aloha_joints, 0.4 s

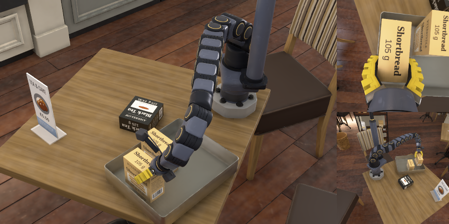R joints -49 28 -17 4 -25 33 126, 271 454 870, 43 -40 -81, -69 -72 -1, 54. Camera 194 1267 1776, 3 -76 -65, -100 -4 1
[-0.859, 0.485, -0.293, 0.073, -0.442, 0.582, 2.203, 0.62]

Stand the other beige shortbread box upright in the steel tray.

[-0.859, 0.503, -0.291, 0.071, -0.468, 0.572, 2.223, 0.51]
